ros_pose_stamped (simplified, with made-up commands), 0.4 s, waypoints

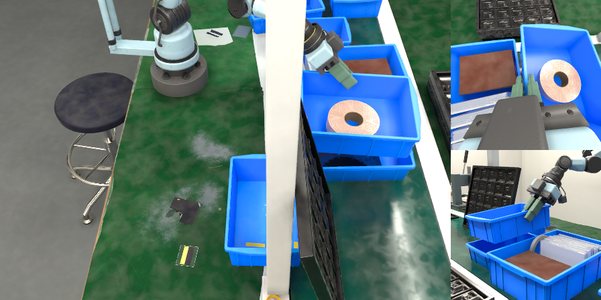R 161 451 168, 1 68 -74, 98 15 16, 12. Camera 1104 389 927, -67 -17 -73, -18 98 -6
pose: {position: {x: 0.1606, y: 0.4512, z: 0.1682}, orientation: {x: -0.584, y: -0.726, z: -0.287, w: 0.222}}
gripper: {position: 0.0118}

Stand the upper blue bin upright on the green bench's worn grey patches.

pose: {position: {x: 0.1597, y: 0.4473, z: 0.1883}, orientation: {x: -0.581, y: -0.726, z: -0.293, w: 0.221}}
gripper: {position: 0.0000}
